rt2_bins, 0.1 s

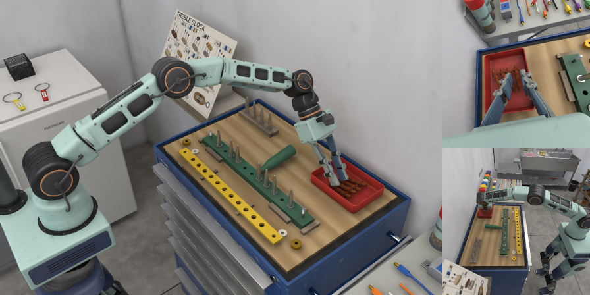R 689 -306 69, 1 -62 -79, -100 -6 3, 24. Base. Camera -55 -866 905, 43 65 -63, 81 -58 -6

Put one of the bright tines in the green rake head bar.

0 129 131 143 138 141 151 205 128 128 128
